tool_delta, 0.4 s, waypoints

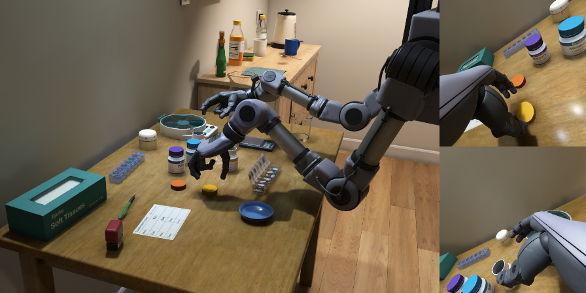R -8 509 1520, -60 42 -68, -75 0 66, 69, tips 15 5 124, 24 88 126, 5 89 125, -11 40 66, -27 38 59. L -9 581 1181, -1 100 0, 100 1 -9, 56, tips 16 -11 124, 24 -82 126, 5 -82 125, -11 -40 66, -27 -38 59. Base. Camera 640, 1 39 92, 100 -3 0

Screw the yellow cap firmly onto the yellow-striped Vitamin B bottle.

R501501500500500500501t499500500i500499500m500500500r500500499l500500500 L502499544498500500499t500500500i500500500m500500500r500500500l500500500 B500500500
